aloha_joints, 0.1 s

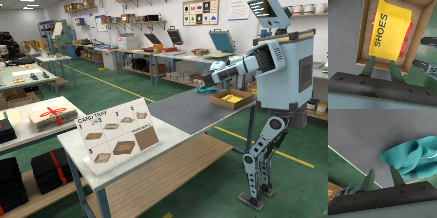R joints 86 18 -96 45 -105 64 -127, 652 -229 872, 23 -9 -97, 35 94 0, 43. L joints 73 24 -74 108 69 -93 -11, 386 35 953, -1 -15 -99, -100 0 1, 40. Torso joints 505. Base. Camera -518 1456 1474, 71 -58 -40, -65 -76 -5
[1.281, 0.412, -1.296, 1.887, 1.211, -1.618, -0.192, 0.37, 1.503, 0.308, -1.668, 0.785, -1.836, 1.121, -2.212, 0.39, 0.505, 0.000, 0.000, 0.000]

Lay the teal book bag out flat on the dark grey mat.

[1.281, 0.412, -1.296, 1.886, 1.211, -1.617, -0.194, 0.37, 1.499, 0.311, -1.669, 0.792, -1.842, 1.110, -2.209, 0.39, 0.506, 0.000, 0.000, 0.000]
